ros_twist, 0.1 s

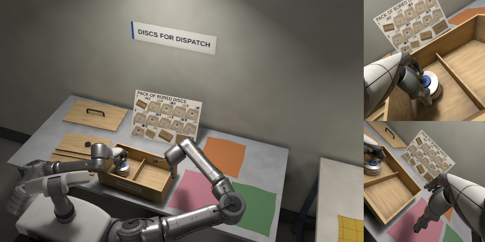R 576 -211 232, 0 0 -100, 95 30 0, 104, tips 9 -10 133, 25 112 135, 6 113 135, -11 113 131. L 613 96 76, -1 -17 -99, -100 8 0, 28, tips 15 -20 122, 17 -82 124, 7 -47 80, -11 -43 71. Base. Camera -433 -581 1539, 70 23 -68, 33 -95 2

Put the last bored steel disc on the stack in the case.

right_twist: {linear: {x: 0.000, y: 0.000, z: 0.000}, angular: {x: 0.00, y: 0.00, z: 0.00}}
right_gripper: {position: 0.104}
right_thumb: {thumb_x: 0.000, thumb_y: 0.000, thumb_z: 0.000}
right_index: {index_x: 0.000, index_y: 0.000, index_z: 0.000}
right_middle: {middle_x: 0.000, middle_y: 0.000, middle_z: 0.000}
right_ring: {ring_x: 0.000, ring_y: 0.000, ring_z: 0.000}
left_twist: {linear: {x: 0.001, y: 0.000, z: 0.150}, angular: {x: 0.00, y: 0.00, z: 0.00}}
left_gripper: {position: 0.028}
left_thumb: {thumb_x: 0.000, thumb_y: 0.000, thumb_z: 0.000}
left_index: {index_x: 0.000, index_y: 0.000, index_z: 0.000}
left_middle: {middle_x: 0.000, middle_y: 0.000, middle_z: 0.000}
left_ring: {ring_x: 0.000, ring_y: 0.000, ring_z: 0.000}
cmd_vel: {linear: {x: 0.000, y: 0.000}, angular: {z: 0.00}}
